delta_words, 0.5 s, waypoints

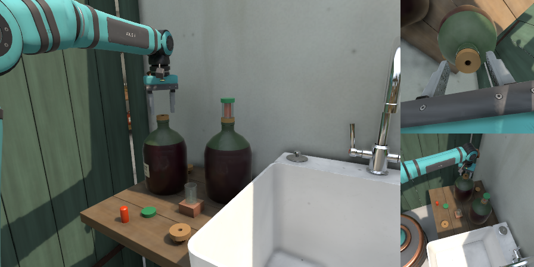R -139 143 891, -1 100 3, -93 0 -36, 61. Base. Camera 446, -1 25 97, 100 3 0

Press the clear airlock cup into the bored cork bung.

R right 60 down 94 near 132 tipaway 19 cw 31 tipleft 2 B500500500
